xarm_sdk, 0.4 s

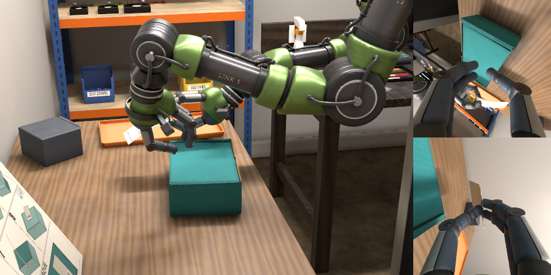R 517 -111 140, 97 21 -10, 9 3 100, 0, tips 0 -7 144, 12 7 146, -12 6 147. L 495 82 152, -43 -41 -81, 85 12 -51, 14, tips 0 16 145, 12 -15 147, -12 -15 147. Base. Camera 513 1135 596, -6 -92 -38, -100 8 -2
right.set_servo_cartesian([517.3, -111.0, 139.6, 95.6, 0.4, 102.1])
right.set_gripper_position(0)
right.move_thumb(0.0, -6.6, 144.4)
right.move_index(11.5, 6.7, 146.0)
right.move_middle(-11.5, 5.8, 146.6)
left.set_servo_cartesian([494.7, 81.8, 152.2, -147.6, 17.2, 108.7])
left.set_gripper_position(96)
left.move_thumb(0.0, 16.2, 145.5)
left.move_index(11.5, -15.1, 146.6)
left.move_middle(-11.5, -15.1, 146.5)
base.move(0.0, 0.0, 0.0)

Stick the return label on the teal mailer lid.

right.set_servo_cartesian([437.6, -51.4, 139.6, 95.9, 0.4, 93.0])
right.move_thumb(0.0, 2.0, 140.2)
right.move_index(11.5, -0.1, 142.5)
right.move_middle(-11.5, -2.8, 142.6)
left.set_servo_cartesian([494.8, 81.7, 152.2, -147.7, 17.2, 108.7])
left.set_gripper_position(99)
left.move_thumb(0.0, 16.6, 145.4)
left.move_index(11.5, -15.5, 146.8)
left.move_middle(-11.5, -15.0, 146.7)
